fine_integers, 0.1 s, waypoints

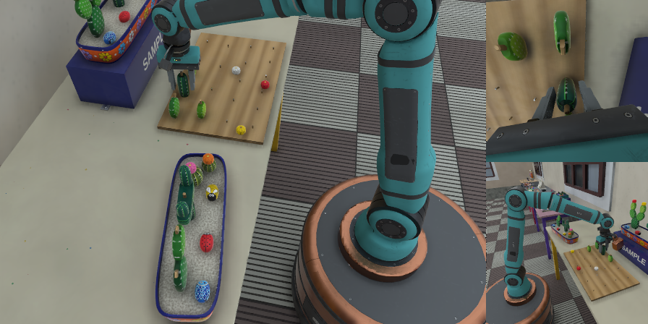R 709 -208 808, 0 1 -100, 99 14 0, 45. Camera 375 655 1583, 11 -61 -78, -98 -18 0
70880,-20780,80793,-20553,-23686,-152,4451

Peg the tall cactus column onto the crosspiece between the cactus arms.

70842,-20762,80682,-20475,-23804,48,4451
